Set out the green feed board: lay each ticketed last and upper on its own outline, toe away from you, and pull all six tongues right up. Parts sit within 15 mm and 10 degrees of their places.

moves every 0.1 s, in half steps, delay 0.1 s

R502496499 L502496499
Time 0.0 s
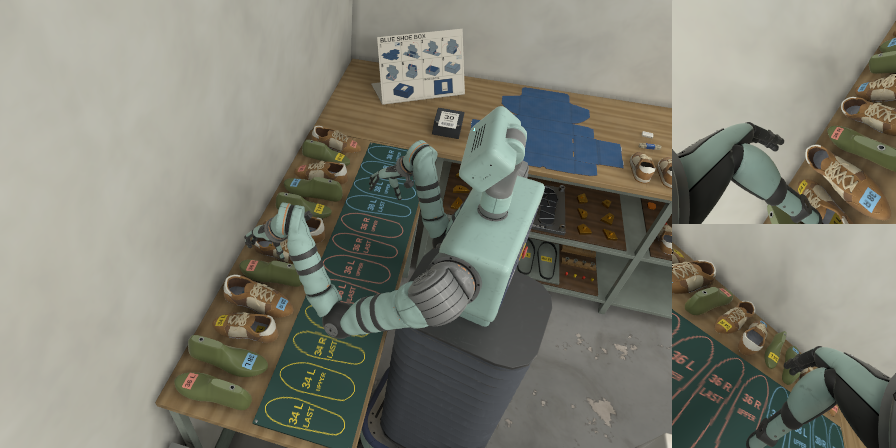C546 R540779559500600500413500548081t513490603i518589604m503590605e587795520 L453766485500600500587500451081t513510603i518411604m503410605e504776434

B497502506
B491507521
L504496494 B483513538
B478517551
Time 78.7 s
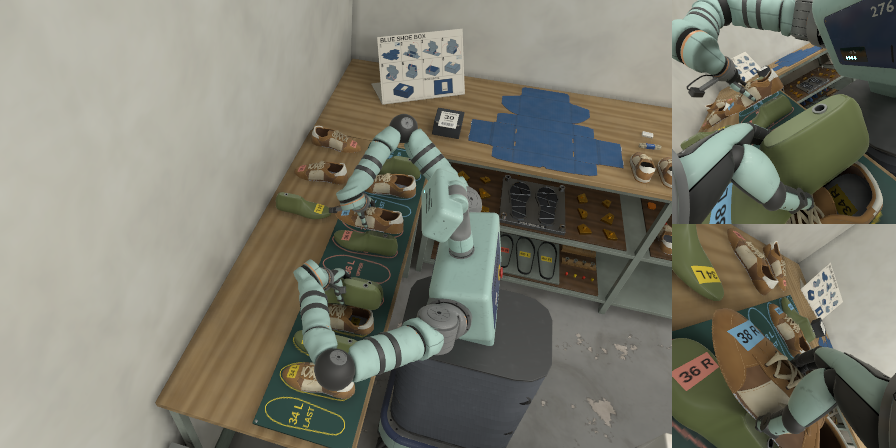C546 R528807560528596492528500596056t513506604i518575606m503574606e555738592 L508808483533594490472500404060t513496605i518424606m503422605e502761395

R503498503 B500440499
Lt503463492i499525497m500513498 B500436499
B501433500
Lt504464493i499524498m500512499 B501432500
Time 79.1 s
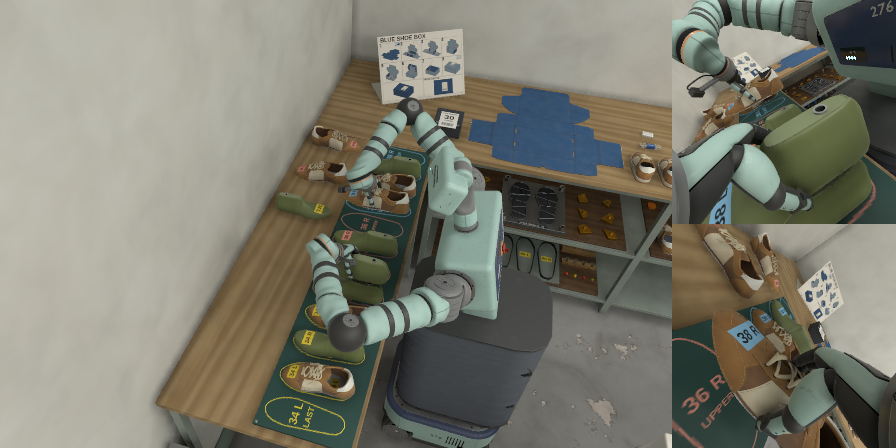C546 R536807585528596492528500596056t513506604i518575606m503574606e563738617 L516808508533594490472500404061t512496605i518424606m503422605e510761420

B500430500
B500429500
B500429499
Lt503463492i499525497 B500431499
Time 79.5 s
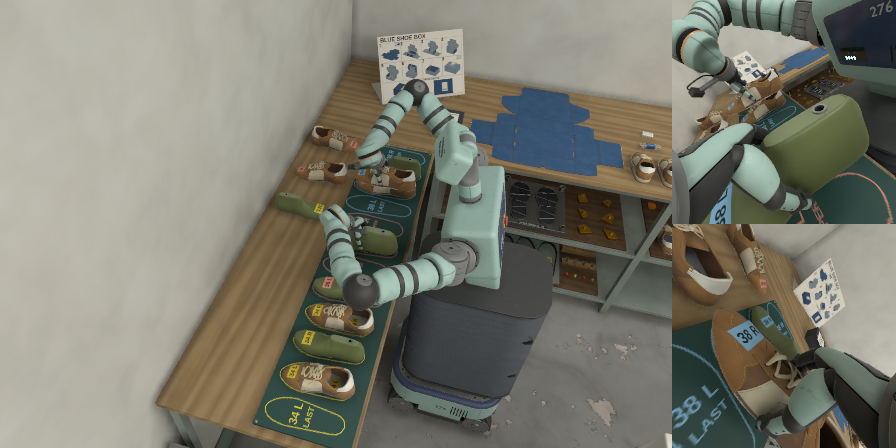C546 R543807611528596492528500596056t513506604i518575606m503574606e571738647 L523808534533594490472500404061t513497605i518424606m503422605e518761450

Rt499508500i500495500m500497500 B500432500
Lt504458490i499528496m500514498 B500435500
Li500529496 B500438500
Lt503459490i500528496 B500443500
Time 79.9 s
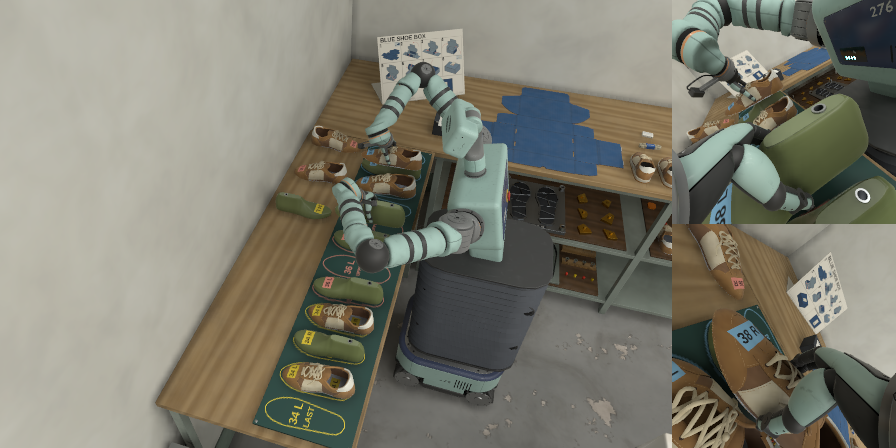C546 R553808644528596492528500596055t512506604i518575606m503574606e580738676 L533808567533594490472499404061t513496605i517424605m503422605e527761479

Lt503460491i500527497 B500447500
Lt503461492m501513499 B500452499
B500459500
Lt503463492i499525497 B501465500
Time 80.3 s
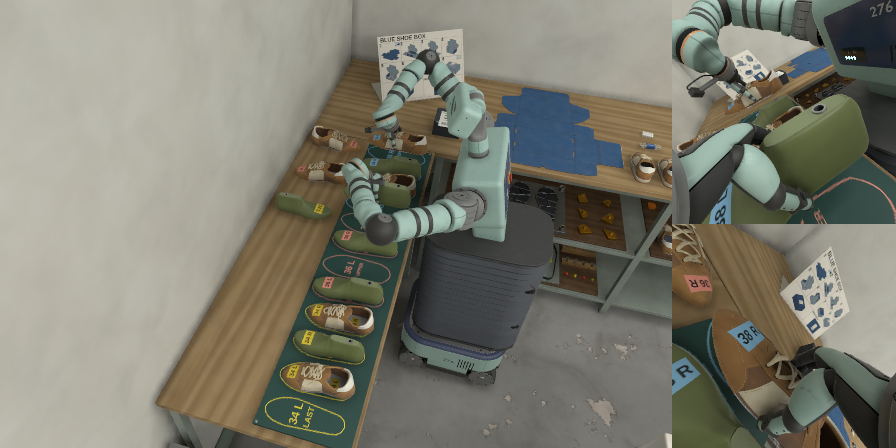C546 R560808667528596492528500596055t512507605i518575606m503574606e587738698 L540808590533594490472499404061t513496605i518424606m503422605e534761502

B501471500
B500479500
B500486500
Rt501507500 B500493500
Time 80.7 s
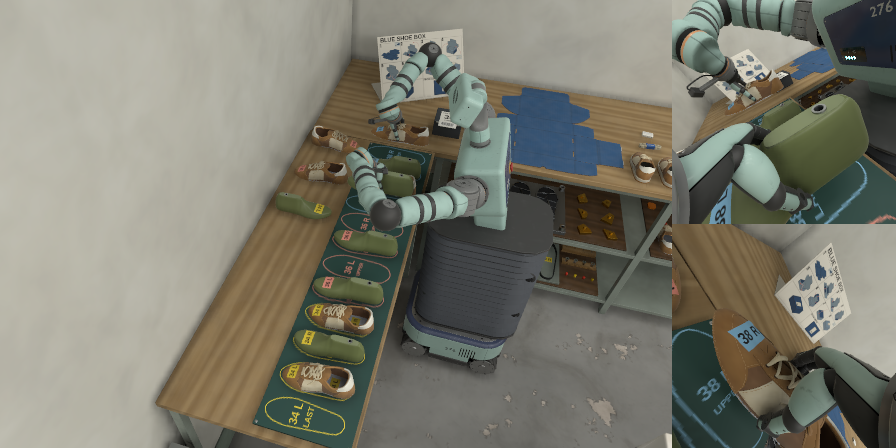C546 R564808680528596491528500596054t512507605i518575606m503573606e591738711 L543808603533594489472499404061t513496605i517424605m503422605e537761514

hold
Lt503463493m501512499
hold
Lt503464493
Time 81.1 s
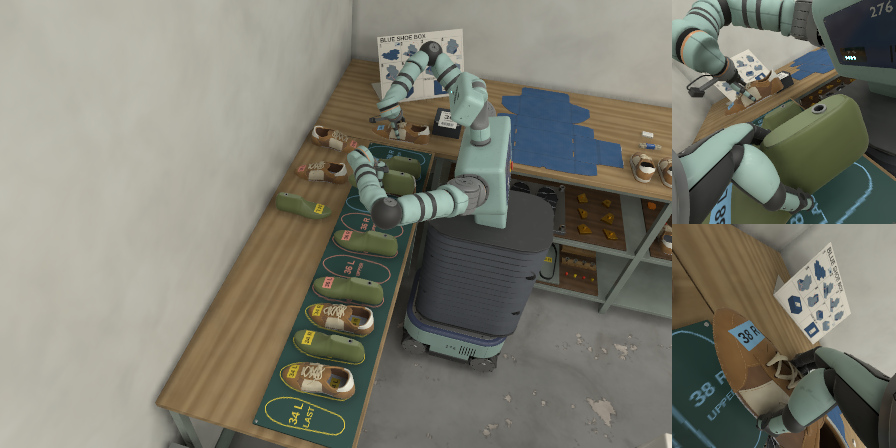C546 R564807681528596492528500596054t513507605i518575606m503573606e591738713 L544808604533594490472499404061t513496605i517424605m503422605e538761516

hold
Lt503463493
hold
hold
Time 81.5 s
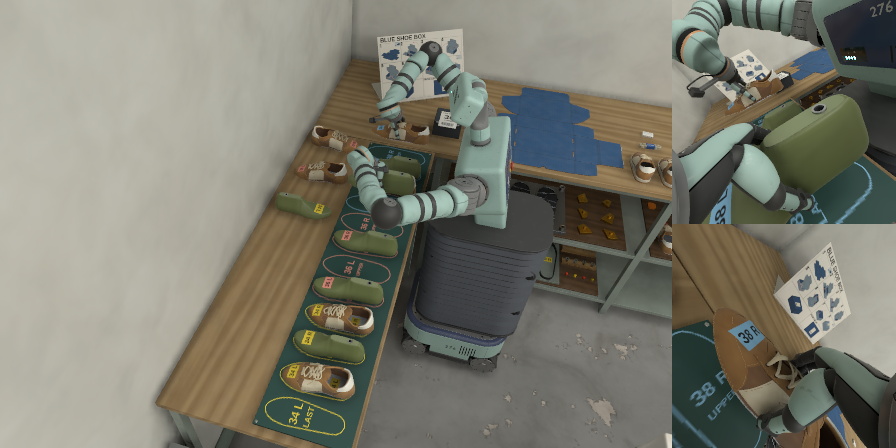C546 R564807681528596492528500596054t513507605i518575606m503573606e591738712 L544808604533594490472499404061t513496605i517424605m503422605e538761516

R501518497 L501516497
R499540496 L501538497
R496558495 L501556497
R496568495 L501566496
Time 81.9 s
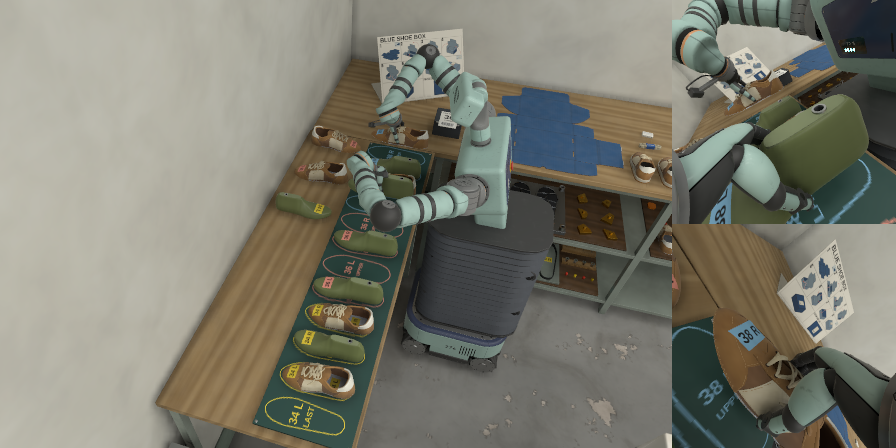C546 R564814680528596492528500596054t513507605i518575606m503573606e589741713 L544814603533594490472499404061t513496605i517424605m503422605e537763516

R501564497 L501562497
R504552499 L502550499
R504538501 L504534501
R504526501 L504522501
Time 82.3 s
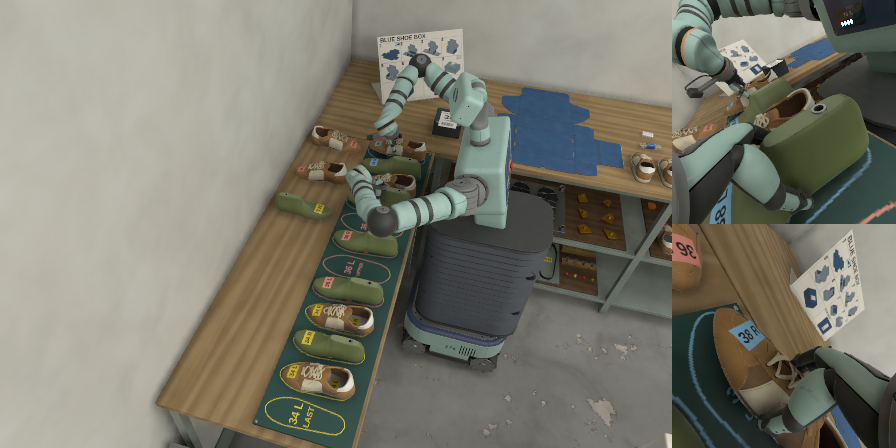C546 R563826680528596492528500596054t513507605i518575606m503573606e583751713 L544827603533594490472500404061t513496605i517424605m503422605e536769516

R503512501 L503508501
L502498499
R502496499 L502494499
hold
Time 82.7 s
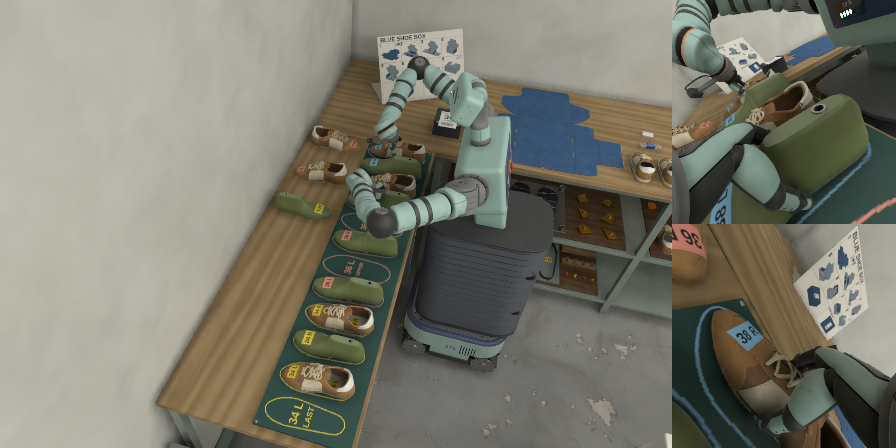C546 R563831680528596492528500596054t513507605i518575606m503573606e582753713 L544831603533594490472499404061t513497605i517424605m503422605e535771517

Rt500505500 L503496501t502471496i500519499m500510499
R503498501t500502500i500499500m500499500 L503498501t500490500i500506500m500503500
Rt500499500i500501500m500501500 L502494499t500501500i500499500m500499500
Rt500499500i500502500m500502500 L502478499t500501500i500499500m500498500
R502494499t500498500i500502500m500502500 L501456502t500501500i500498500m500498500
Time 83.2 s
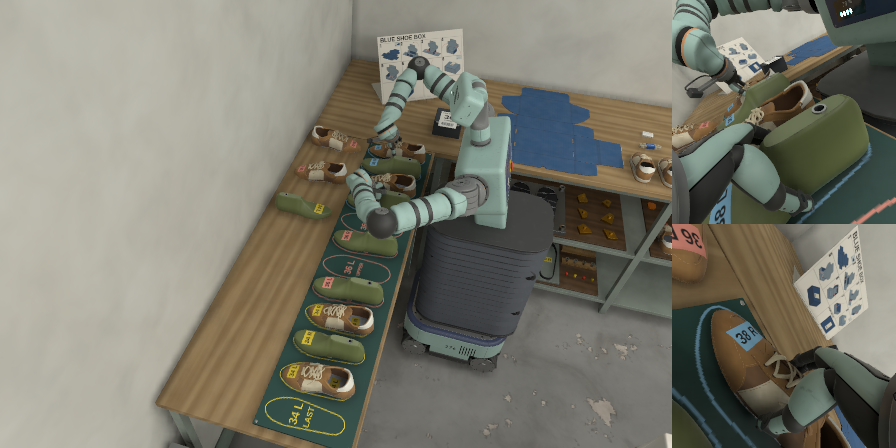C546 R563831680528596492528500596056t513506605i518575606m503574606e582754713 L544831603533594490472499404063t512498604i517423605m503421605e535771517

R502478499t500498500i500503500m500503500 L498428505503498501500t500502500i500498500m500498500
R502458499t500493500i500506500m500506500 L491408510501498504500t500507499i500493500m500494500
R503428501t500487499i500510499m500511500 L471412525503500509500t500511499i500490499m500491500
R503404501t500486498i500509498m500512499 L449430543505500513500t500511499
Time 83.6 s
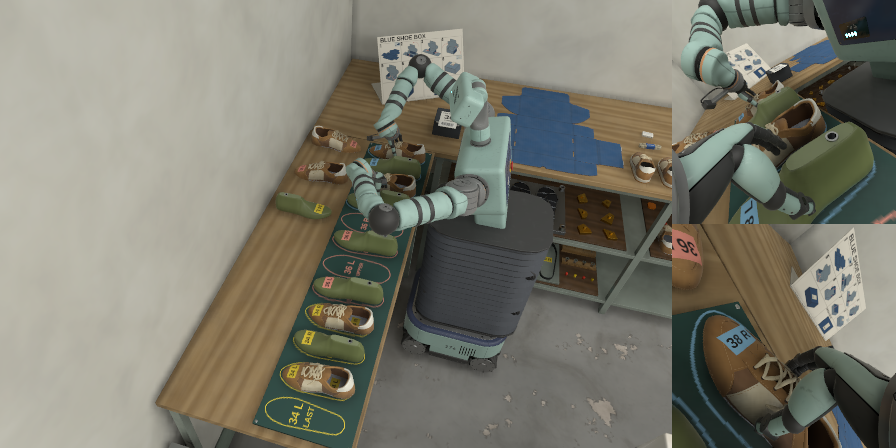C546 R563828680528596492528500596061t513504605i518578606m503577606e583750713 L543820604532594491473500404067t512500604i517421605m503419605e537765516

R502396506501500502500t500491498 L433458557504500518500m501496500
R499396515502500506500t500496499 L424480563506500523500t500502500
R495410534505500515500 L421492566507498525500e476494566
R493428553509500525500 L421498566508498523500e478500569
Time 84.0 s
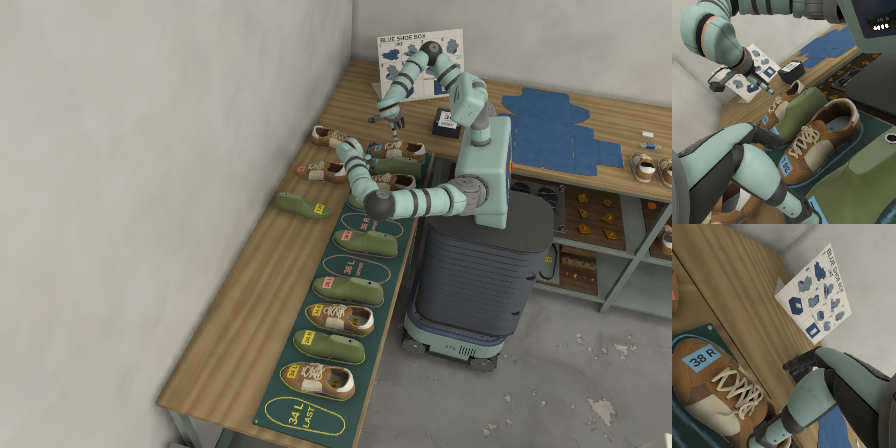C546 R563805681526596492528500596081t513490603i518586605m503589605e592736712 L528807615519598494472500404081t512511603i517411604m503411606e532762527

R492456567509500531500i500504499 L421498566508498523500
R490480569510500535500 L422498568507498525500
R489494572513500536500 L419500566507498527500
R487498570512500534500 L419500565507498525500
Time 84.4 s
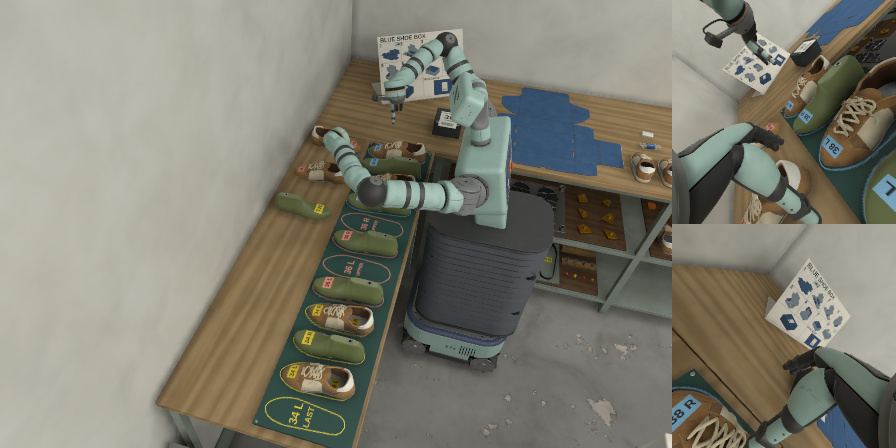C546 R560795695504600498528501596081t513489603i518587605m503589605e607731718 L510807630503600499473500404081t512511603i517411604m504411606e528761542

R489498565511500532500 L424500561506498523500
R491498560511500530500 L433500555506498523500
R492496545507500525500 L449498541507500519500
R495496529506500517500 L465498527505500513500
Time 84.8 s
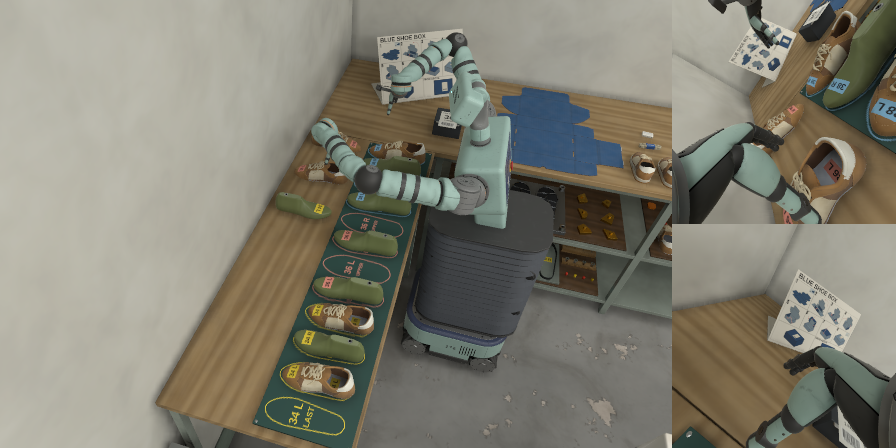C546 R556795710479598506528500596081t513489603i518588604m503589605e618736726 L492807644487599504474500403081t512511603i517411604m504411606e527764558

R498496513 L481500511
hold
R501496497501500502500 L501500497
hold
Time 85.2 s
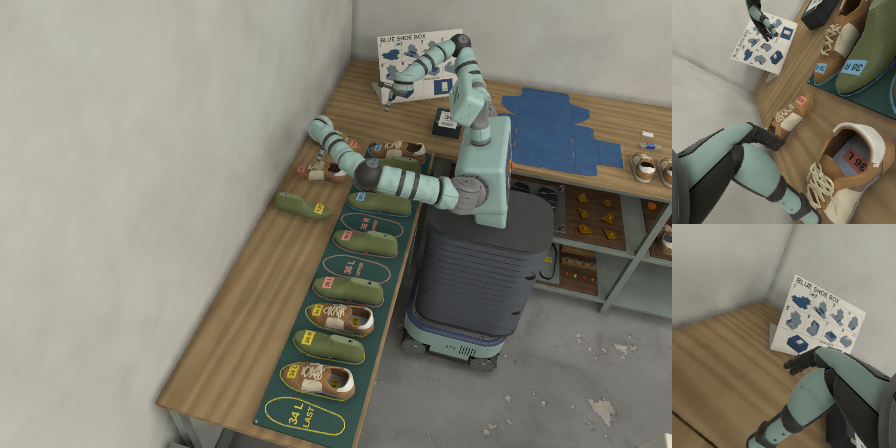C546 R555795715472596508528500596081t513489603i518588604m503589605e621738728 L487807648481598506474501403081t512511603i517411604m504411606e527765563

hold
hold
hold
R502496495 L501496496
hold
